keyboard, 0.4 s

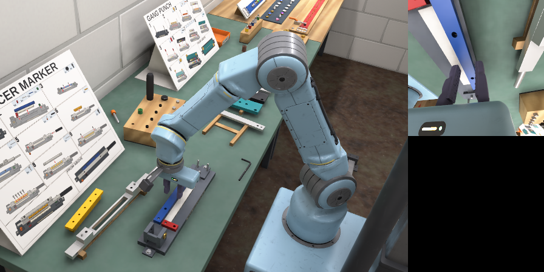R -25 814 786, 0 100 0, -91 0 41, 27. Base. Camera 1717, 5 62 78, 100 -9 0

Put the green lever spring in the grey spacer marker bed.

> a32 r22 w81 e1
